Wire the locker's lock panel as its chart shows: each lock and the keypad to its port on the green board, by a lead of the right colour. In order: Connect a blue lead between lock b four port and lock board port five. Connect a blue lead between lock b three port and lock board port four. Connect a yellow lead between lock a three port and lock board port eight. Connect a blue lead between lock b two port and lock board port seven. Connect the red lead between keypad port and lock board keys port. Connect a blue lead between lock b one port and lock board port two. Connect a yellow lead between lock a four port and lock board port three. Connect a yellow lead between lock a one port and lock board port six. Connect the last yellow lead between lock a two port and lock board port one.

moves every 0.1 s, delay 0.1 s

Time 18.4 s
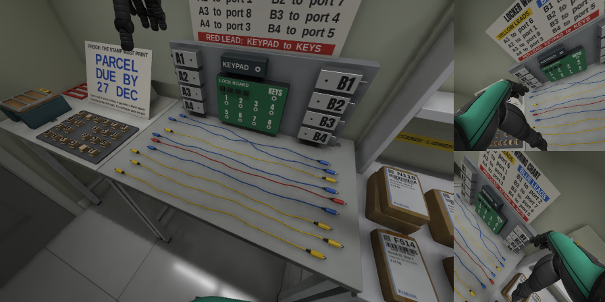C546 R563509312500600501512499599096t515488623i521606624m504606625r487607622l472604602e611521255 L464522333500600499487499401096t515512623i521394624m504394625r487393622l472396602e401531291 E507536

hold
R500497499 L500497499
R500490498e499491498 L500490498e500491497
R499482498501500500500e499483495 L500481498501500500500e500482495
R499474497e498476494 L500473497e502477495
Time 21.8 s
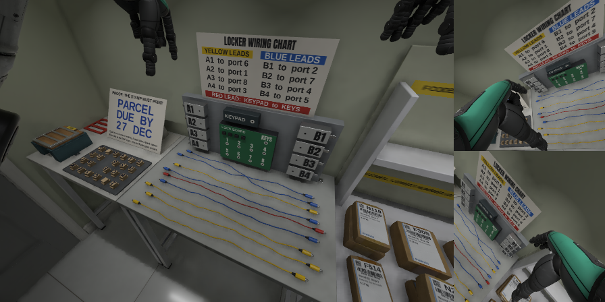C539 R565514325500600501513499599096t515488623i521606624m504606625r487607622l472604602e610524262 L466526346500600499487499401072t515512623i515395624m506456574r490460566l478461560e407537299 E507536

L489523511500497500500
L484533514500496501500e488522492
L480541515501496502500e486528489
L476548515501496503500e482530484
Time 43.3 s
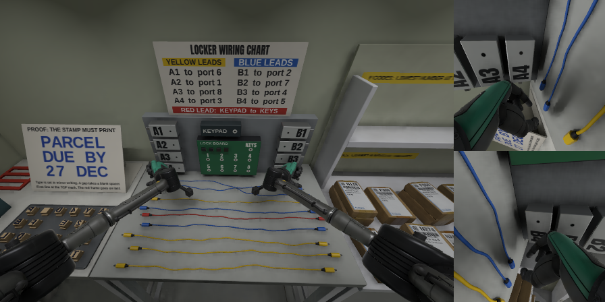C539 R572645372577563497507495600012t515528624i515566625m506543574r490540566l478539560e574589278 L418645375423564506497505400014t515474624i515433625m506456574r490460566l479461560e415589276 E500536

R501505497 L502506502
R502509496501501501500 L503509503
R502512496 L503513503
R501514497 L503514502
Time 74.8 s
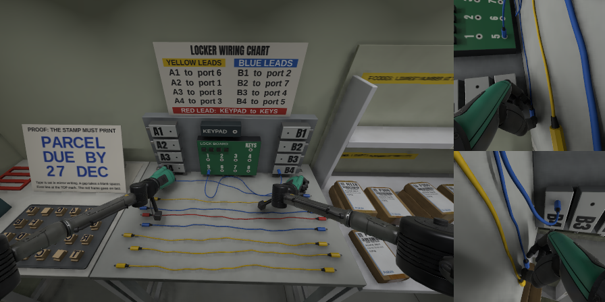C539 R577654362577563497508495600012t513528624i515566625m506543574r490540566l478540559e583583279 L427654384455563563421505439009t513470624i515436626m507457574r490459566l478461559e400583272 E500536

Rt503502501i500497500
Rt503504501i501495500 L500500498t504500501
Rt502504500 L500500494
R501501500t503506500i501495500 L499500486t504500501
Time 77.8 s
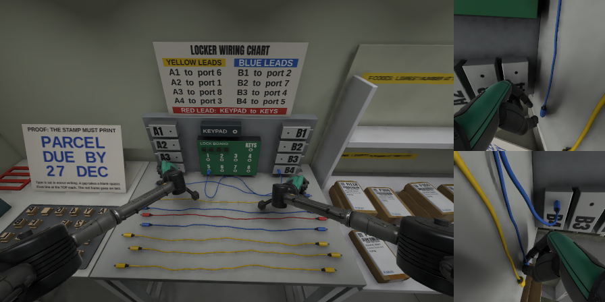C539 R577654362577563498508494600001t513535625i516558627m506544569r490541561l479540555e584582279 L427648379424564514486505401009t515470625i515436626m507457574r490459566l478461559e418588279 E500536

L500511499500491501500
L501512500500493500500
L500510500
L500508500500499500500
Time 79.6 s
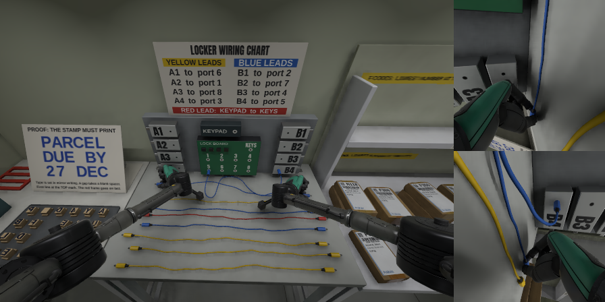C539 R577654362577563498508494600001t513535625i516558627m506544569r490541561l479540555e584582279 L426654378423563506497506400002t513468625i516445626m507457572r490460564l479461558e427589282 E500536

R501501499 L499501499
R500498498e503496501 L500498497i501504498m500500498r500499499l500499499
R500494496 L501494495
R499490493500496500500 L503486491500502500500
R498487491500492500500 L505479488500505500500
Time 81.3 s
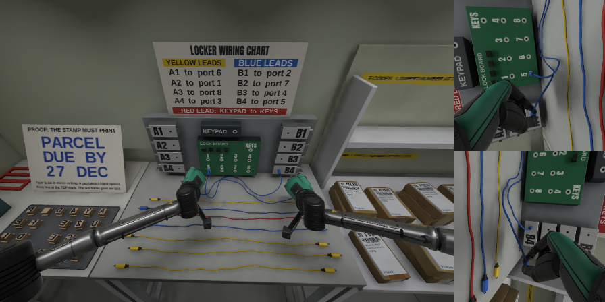C539 R567634352565562545446496584001t514535625i516558627m506544569r490541561l479540555e610567264 L461636362440561551438503422002t514469625i517446626m507457568r490459561l479460555e406588272 E500536

R488485495499483500500 L538492488500518501500e500496505
R489485496500483500500 L538491489500518500500
R490487497500482500500e509485491 L538491489499518500500
R490487499500482500500 L538491489499518501500
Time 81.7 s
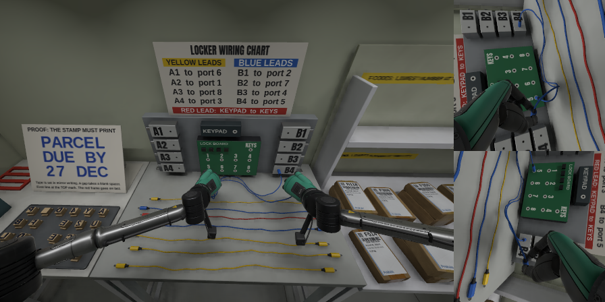C539 R561628350553561559427497569001t514535625i516558627m506544569r490541561l479540555e615562259 L477632357454561564420503440002t514469625i517446626m507457568r490459561l479460555e406587273 E500536

R492490503500483499500 L538491489500518501500
R493494506499483499500 L538492489500518500500
R495496511499482500500 L537492491499518500500
R496498514499482500500t500507498 L536492494499519500500
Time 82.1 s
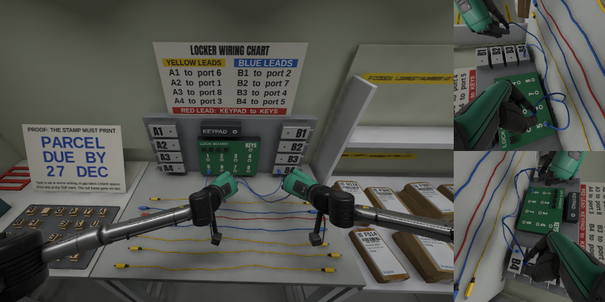C539 R557624351540561569414498552001t514535625i516558627m506544569r490541561l479540555e618557257 L491629354468561573409501459002t514469625i517446626m507457568r490459561l479460555e408585276 E500536

R497500517500483500500 L534494501499519501500
R498501518500483500500 L531497510500518501500e511483520
R499502519500482500500 L528501520500518500500
R500502521500483500500 L525503528499516500500
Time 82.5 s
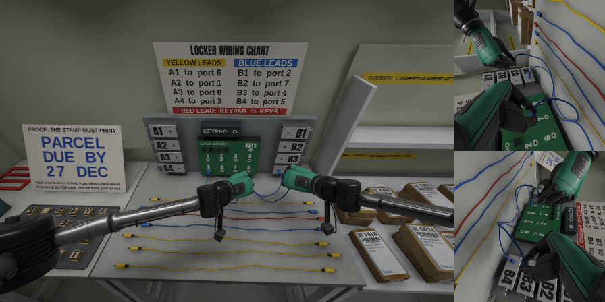C539 R555624358520561577403499526001t513535625i516558627m506544569r490541561l479540555e617554259 L508627353489561578401500487002t514469625i517446626m507457568r490459561l479460555e412581283 E500536

R500501524500485499500 L524503535499510500500
R500501526500488499500 L523502539
R500500527500493500500 L516503537
R500500526 L508501532
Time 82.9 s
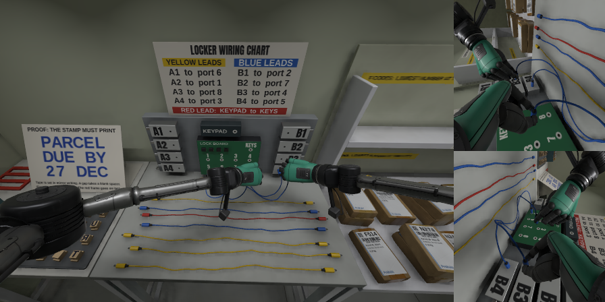C539 R554625368504561579400500505001t513535625i516558627m506544569r490541561l479540555e613550268 L519628366501562579400499502002t514469625i517446626m507457568r490459561l479460555e423573291 E500536

R500499520 L502500523
R500499513 L500499515
R499499506 L499499507
R500499502 L500499502
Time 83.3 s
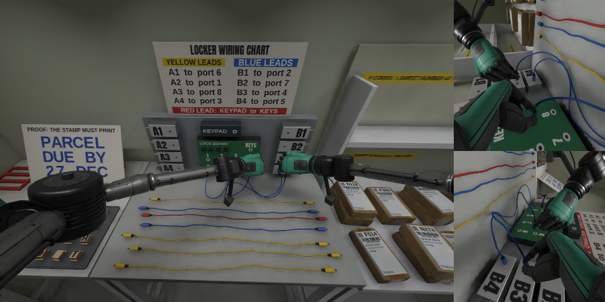C539 R554625376502561579400499503001t513535625i516558627m506544569r490541561l479540555e608550274 L521628376501562579400499502002t514469625i517446626m507457568r490459561l479460555e431569295 E500536

hold
hold
hold
R498500501496500500500 L502499502498501500500
R498499503493500500500 L503497505496500500500
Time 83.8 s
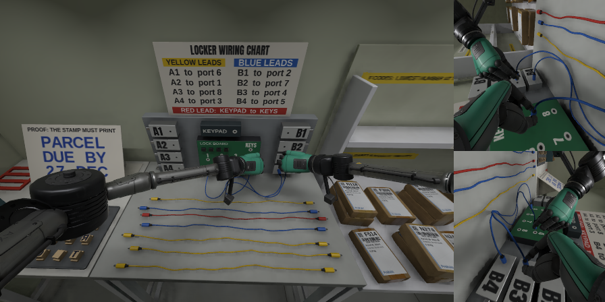C539 R554625377502561579400499503001t513535625i516558627m506544569r490541561l479540555e608550275 L521628377501562579400499502002t514469625i517446626m507457568r490459561l479460555e432569295 E500536

R499498506494500500500 L502496507496500500500
R501500505 L501499505
R501500504 L500500504
R500499503 L500500503
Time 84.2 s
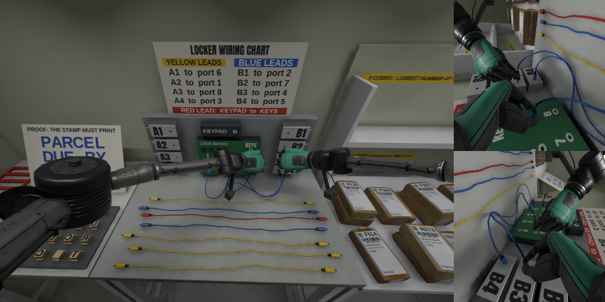C539 R554625379502566575400500503001t513535625i516558627m506544569r490541561l479540555e605546278 L522628379501565576400500502002t514469625i517446626m507457568r490459561l479460555e435564297 E500536

R500499502
hold
hold
Lt502491498i500502499r500500499
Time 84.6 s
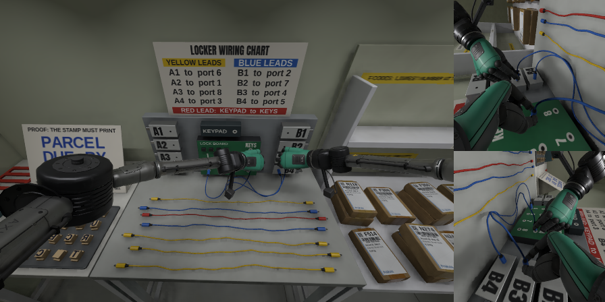C539 R554625379502566575400499503001t513535625i516558627m506544569r490541561l479540555e604546279 L522628380501565576400500502002t514469625i517446626m507457568r490459561l479460555e436563298 E500536

Rt501508498i502491497m500500499r500500499 Lt502489497i500503498
Rt501509497i502489496m500500498l500501499 L500500501t502488497i500504498m500499499r500499498l500500499
R500501503t501508498i501491497r500501498 L500500503t502489497i501503498m500499498l500500498
R500501504i501492497 L500500505i501503498l500500499
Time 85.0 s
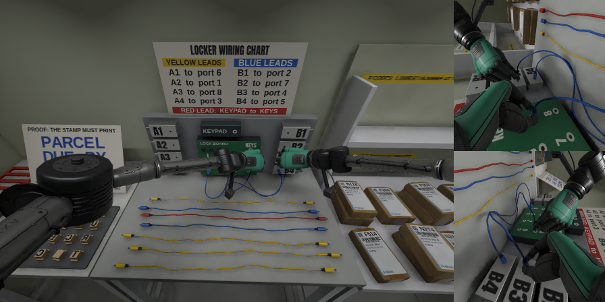C539 R554625379502566575400500503001t513535625i516557626m506544568r490541560l479540555e604546279 L522628380501565576400500502002t515468625i516446626m507456568r490459560l479459555e436563298 E500536

R500500506t501509498 L500500506t501489497i500504498
R500500507t501511497i501491497 L499500507i500505498m500500499r500500499l500500499
R500500508t501512497i502490497m500500499r500500499l500500499 L499501508t500488496i501506497m500500498r500500498l500499498
R500501508t501513496i502489496m500500498r500500498l500501498 L498501509t500486496i501506497r500499498
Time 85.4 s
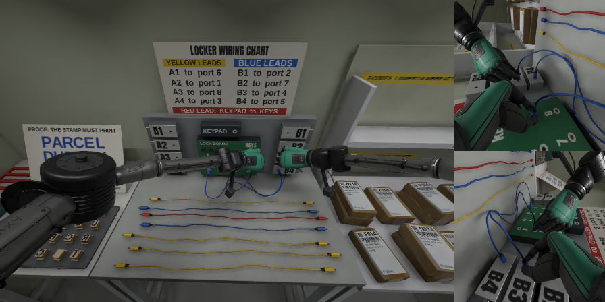C539 R554625381502566575400500503002t514534625i516556626m506544567r490542559l478541554e603546281 L522628382502565576400500502002t516468625i516446626m507456566r490458559l478459554e437562299 E500536

R500501509t500514496i502488496m500500497r500501498 L498502510i501507497m500499498r500499498
R501501510i501487495r499501498l500501498 L498501510t498486496i501507497
Rm500501498 L499502508i502507497l500500499
Li501507497m500500499
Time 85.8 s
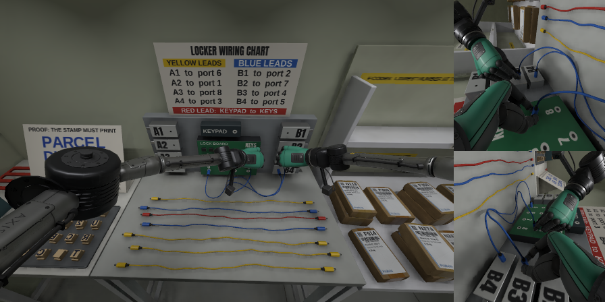C539 R554625383502566575400499503001t515535625i516556626m506544564r490543557l478542552e602547282 L522627384502565576400500502002t517468625i516447626m507455564r490457557l478459552e439560300 E500536

R501501505i502487496r500500499 L499504502
R501501502 L499504500
R501501500 L499504498
R500501498 L499503496
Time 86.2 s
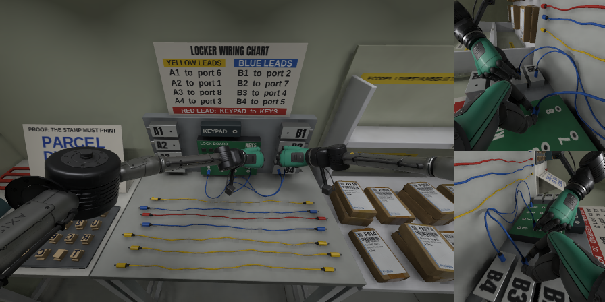C539 R554625382502566575400499503001t515535625i516557626m506545563r490543556l478542551e602547282 L522627384502565576400500502001t515467624i516447626m507455563r490457556l478459551e439561300 E500536

R500501498
Lt502485496i501506497r499500499
Rt500512496i502488495m500500499 L500502497
R500500499t501513496i503486495 Lt503488496i501506497
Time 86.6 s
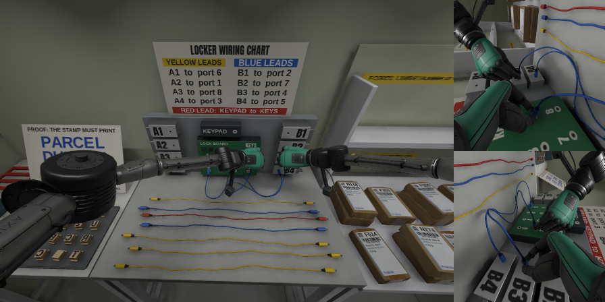C539 R554625381502566575400499503001t513535625i516557626m506545563r490543556l478542551e603546280 L522627382501565576400500502000t513465624i516447626m507455563r490457556l478459551e437562298 E500536

Rt501514496 L500503498
Lt504496499i501505497
Lt504498500i501504498m500501502r500500501l501500501
L500500500500500500500i501503498m500501503r500501502l501501502
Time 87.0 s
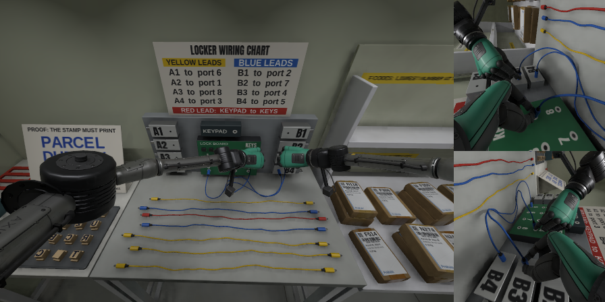C539 R554625381502566575400500503001t513536625i517558626m506545562r490543556l478542551e603546280 L522627382502565576400500502000t512461623i517449625m507455563r489457556l478459551e437562298 E500536

hold
Lt504491499i501506498m500500502r500501502
Li501507498l501500501
L500500500
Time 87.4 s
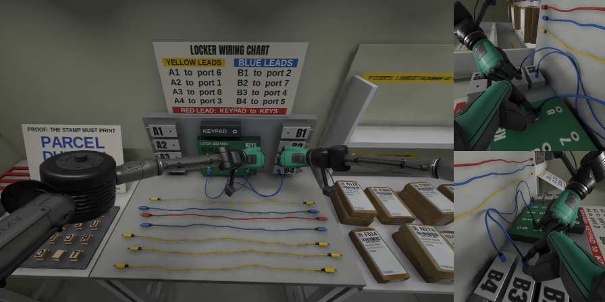C539 R554625381502566575400499503001t513536625i517558626m506545562r490543556l478542551e603546280 L523627382502564576400500502000t513462623i517451625m507456565r490458558l478460553e437562298 E500536

L500500500t503491498i501508497
Lt503491498
hold
Rt502512496i501487495 Lt503492498i501507498m500500501r500500501l500500501
Rt501505498i500494498 Lt502497499i500502499m500501504r500501504l500501503
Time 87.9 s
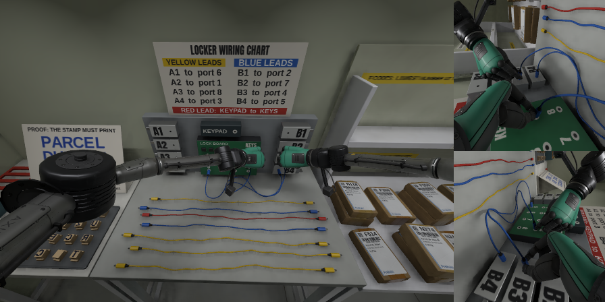C539 R554625381502566575400500503001t513536625i517558626m506545562r490543556l478542551e603546280 L523626382502565576400500502000t513460624i517450625m507456566r490459559l479459553e437561299 E500536

Rt500499500i501500500 Lt502501500i500498500m500500505r500501505l500501504
Rt500499500i501501500 Lt502506500i499492501m500500505r500501505l500501504
Rt500499500i500502500 Lt502511500i498485501m500500504r500500502l501501502
Rt501498500i500502500 Lt503512500i498483501r500500502l500500502
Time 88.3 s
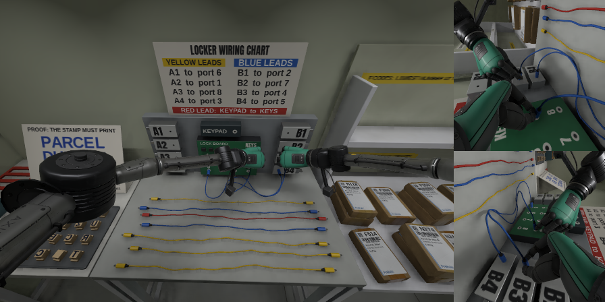C539 R554625381502566575400500503004t512534625i517559627m506545562r490543556l478542551e603546280 L523626382502565576400500502000t512462624i517448626m507456572r490460564l478461558e437561299 E500536

Rt501496500i500504500 Lt503511500i499488500
Rt501494499i499506499m500499505r500500503l501498502 Lt501504500i499496499l500500501
Rt501496499m500498507r500499504l500499503 Lt500499500i500500499
Ri498502499m500500506r500498507l501498506 Lm500500501
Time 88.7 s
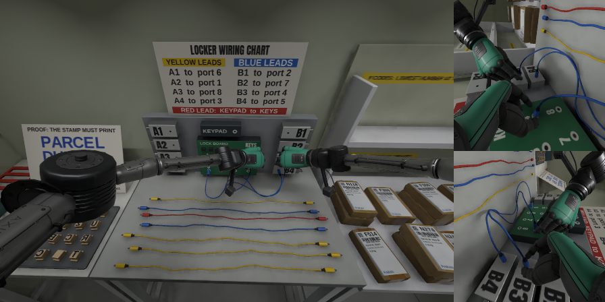C539 R554625381502566575400500503010t513529625i517564626m506545565r490542557l478541552e603546280 L523627382502565576400500502013t515474624i515435626m507456574r490460566l478461559e437562298 E500536

Rt501500500m500500502r500499504
Rm500500502r500501503l500500503 L499502499
Rm500500502r500500502l500500502 L497505497
R500501499t501500500r500500502 L497505497
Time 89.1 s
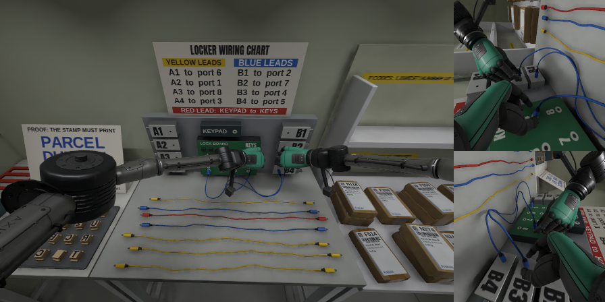C539 R554625381502566575400500503011t514528624i515565625m507544569r490541563l478540557e603546280 L522627382502565576400500502011t515471624i515435625m507456575r490460566l478461559e437562298 E500536

Rm500500502l501499502 L497502498500501500500
Rm500500502r500500501 L498500499
Rm500500502r500499501 L498500499
R500500499m500500502 L499500499
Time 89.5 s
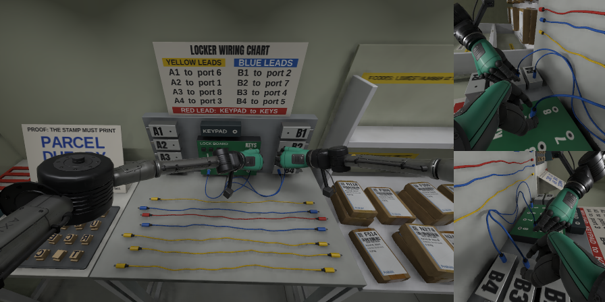C539 R554625381502566575400500503011t515529624i515565625m507544572r490541565l479539559e603547280 L521628381502565576400500503011t515471624i515435625m507456575r490460566l478461559e436562298 E500536

Rr500499501 L499500499
Rm500500502
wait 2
Rt500503500i500496500 Lt500496500i500503500
Rt500505500i500495500 L500500500t500495500i500504500
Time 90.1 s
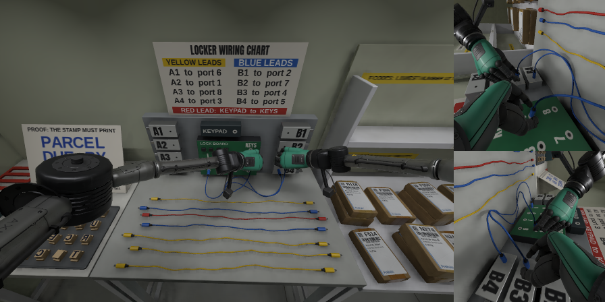C539 R554625380502566575400500503011t515529624i515565625m507544574r490540566l479539559e603547280 L521628381502565576400500503011t515471624i515435625m507456575r490460566l478461559e435563298 E500536

Ri501495500 Li500504500
Rt500504500i501495500 Lt500495500i501505500
Rt500504500i501495500 Lt500496500i501505500
Rt500502500i500495500 Lt500499500i501505500
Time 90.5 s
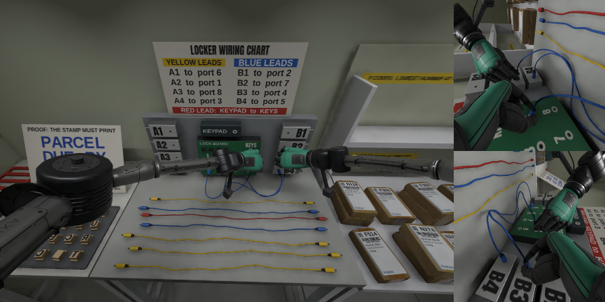C539 R554625380502566575400500503004t515533624i516560626m507544574r490540566l479539559e603547280 L521628381502565576400500503004t515467625i516440625m507456575r490460566l478461559e435563298 E500536

Rt500503499i500497499m500500499 Lt500497499i500502499
Rt500504498i500496498m500500497r500501498l500501498 Lt500495498i500504498m500500497r500500498l501499498
Rt500507498i501494498r500500497 Lt500493498i500505498r500500497
Rm500500497l500500497 Lm500500497l501500497
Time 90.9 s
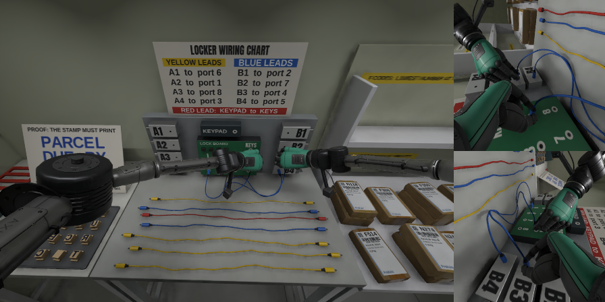C539 R554625380502566575400500503002t515534624i516558626m507544573r490540565l479539558e603547280 L521628381502565576400500503002t515466624i516441625m507456573r490460565l479461558e435563298 E500536

R500499500m500500497r500500497l500500498 L500500499m500500497r500500497l500500498
Lm500500497r500499498
hold
hold
Rt501508498i502491497m500500499r500501499l501501499 Lt501492498i501508498m500500499r500500499l500499499
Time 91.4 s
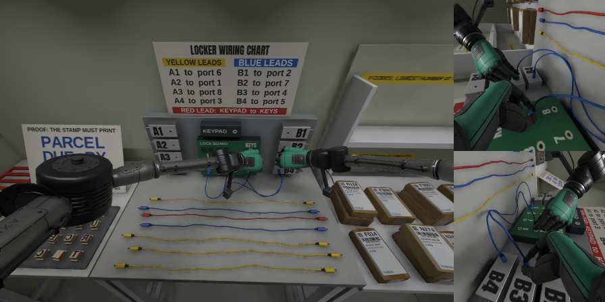C539 R554625380502566575400500503002t515534624i516558626m507544569r490541561l478540556e603547280 L521629381502565576400500503001t515465624i516441625m507456569r490459561l478460556e435563298 E500536

Rt501512497i502488496m500500497r500501498l501501498 L500499500t502488497i502511497m500500497r500499497l500499498
R499499501i502487496r500500497l501501498 L500498500
R499499502m500500497r500501497l500500498 L499498502i502511496m500500497r500499497l501499498
R500498503m500500497l500500498 L499498504m500500497r500499497l501499498
R500499505 L499499505l500499498
R500499506m500501497r500501498l500501498 L499499506
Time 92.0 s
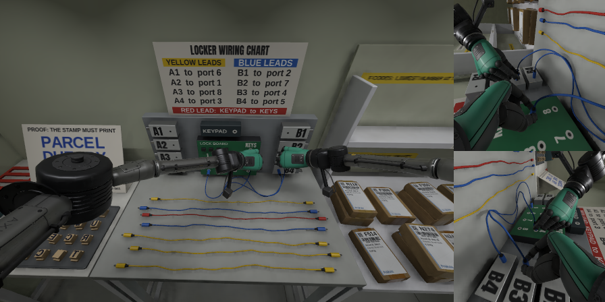C539 R554625381502566575400500503001t515534625i516557626m507544566r490541559l479541553e603546280 L521628381502565576400500503000t516464625i516442626m507456566r490458558l479459553e436562298 E500536

R501500507 L499500507t500488496m500499498l500500499
R501500508 L499500509
R501501508 L498500510
R502500508 L498500510
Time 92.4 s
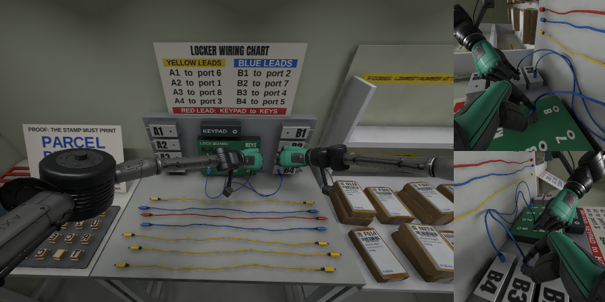C539 R554625382502566575400499502002t517534625i516557626m507545563r490543556l478542551e602547282 L521628382503565576400500504001t518464624i516442625m507455563r490457556l478458551e437561300 E500536

R502500507 Lt497490497
R501500506 L498502505
R501501504 L498502502
R501501501t498512496r499501499 L499502500
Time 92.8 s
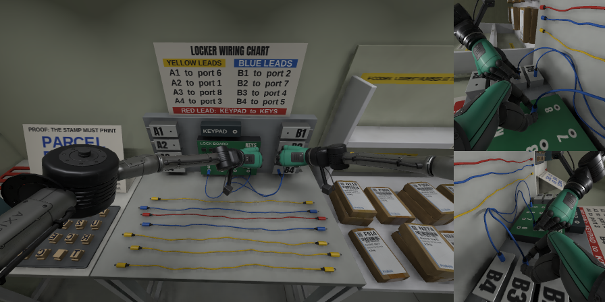C539 R554625383501566575400499502002t517535625i516557626m507545563r490543556l478542551e602547282 L521627384503565576400500504000t517464624i516442625m507455562r490457556l478458551e438560300 E500536

R500501499 L499502498
R500501497 L500502496
Lt500491497i501509497
R500500498 L500501497t502490497i502510497
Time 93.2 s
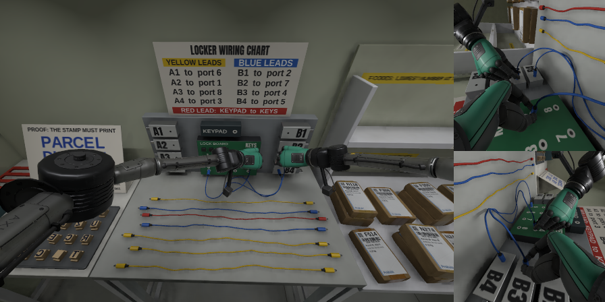C539 R554625381502566575400500503002t516535625i516557626m507545563r490543556l478542551e603546280 L521628382502565576400500503000t514464624i516442625m507455562r490457556l478458551e436562298 E500536

R500500498
hold
Li502512496
L500499499500500500500
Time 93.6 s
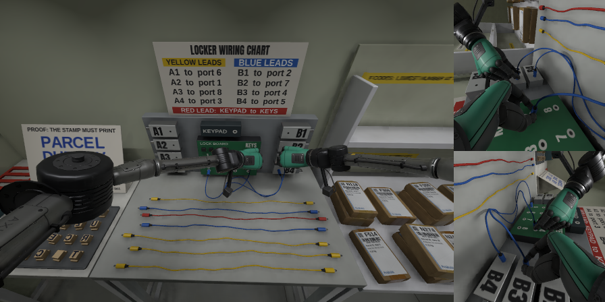C539 R554625381502566575400500503002t515535624i516558626m507545563r490543556l478542551e603546280 L521628382502564576400500503000t514463624i516442626m507455562r490457556l478458551e436562298 E500536

hold
hold
hold
L500499499
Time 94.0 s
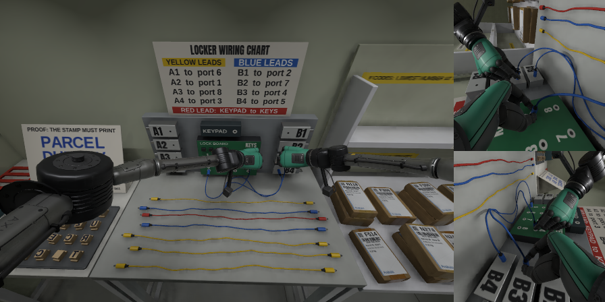C539 R554625381502566575400500503002t515535624i516558626m507545563r490543556l478542551e603546280 L521628382502564576400500503000t514464624i516442625m507455562r490457556l478458551e436562298 E500536

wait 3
Lt502492497i501508497
Lt500497499i500503499
Lt500501500i500499500
Lt500501500i500499500
Lt500502500i500498500
Lt500502500i500498500
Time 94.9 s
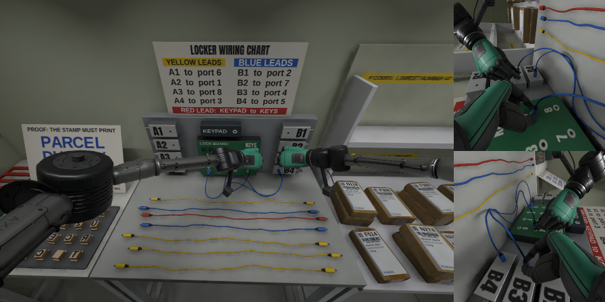C539 R554625381502566575400500503002t515535624i516558626m507545563r490543556l478542551e603547280 L521627382502565576400500503003t514466624i516441626m507455562r490457556l478458551e436562298 E500536

Lt501505500i500495500m500500501r500500501l500500501
Lt501505500m500501505r500501502
Li499497500m500501504r500502506l501502505
Lm499501507r500501504l500501503
Li499499500l501503504
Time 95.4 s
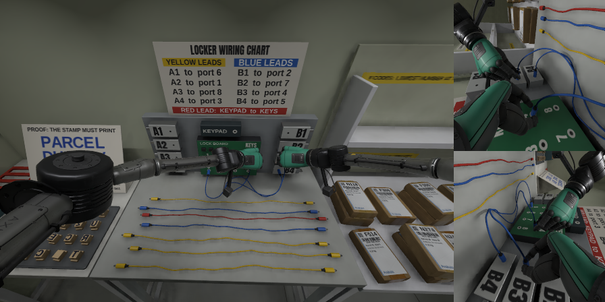C539 R554625381502566575400500503002t515535624i516558626m507545563r490543556l478542551e603547280 L521628382502565576400500503009t515470624i516436626m507456565r490458558l478458552e436562298 E500536

L500501499r500500502l501502503
L500502497m500500502
Lm500500502r500500502
L500500498m500500502r500500502l500500501
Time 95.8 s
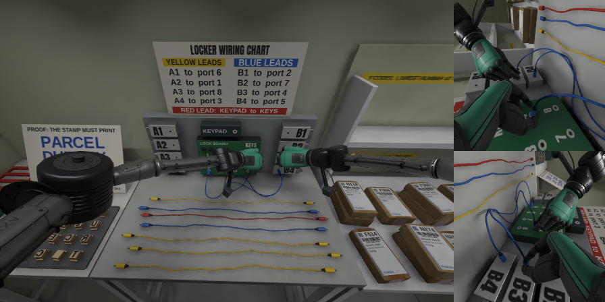C539 R554625381502566575400500503002t515535624i516558626m507545563r490543556l478542551e603547280 L521628381502565576400500503010t515471624i515435626m506457571r490459563l479462558e436562298 E500536

Lm500500502r500500502
L500500499m500500502r500500502l500499501
hold
Lr500501501l500499501
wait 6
Lt500495500i500506500
L500499499
